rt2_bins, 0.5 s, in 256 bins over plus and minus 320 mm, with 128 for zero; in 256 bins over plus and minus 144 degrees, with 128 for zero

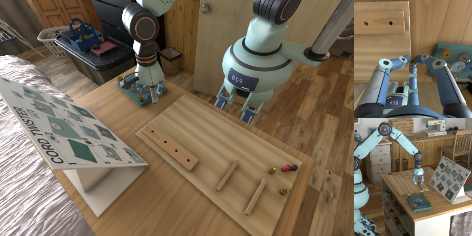R 475 -171 899, 1 1 -100, -54 -84 -1, 10, tips 0 -13 146, 11 6 146, -10 6 146. Base. Camera 741 173 1306, -47 -42 -78, -64 76 -2

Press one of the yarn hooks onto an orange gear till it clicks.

0 118 78 128 128 128 128 255 128 128 128 128 128 128 128 128 128 128 128 128
